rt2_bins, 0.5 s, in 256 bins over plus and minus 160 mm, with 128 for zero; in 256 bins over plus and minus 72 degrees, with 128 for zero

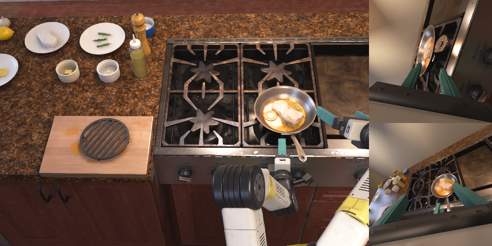R 312 -377 1307, 80 -34 -50, -55 -76 -35, 110. L 464 -361 996, 62 -73 -31, -25 18 -95, 44. Camera -53 411 2348, 49 -36 -80, -66 -75 -7

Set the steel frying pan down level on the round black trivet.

0 128 128 128 128 128 128 0 110 94 126 128 127 128 167
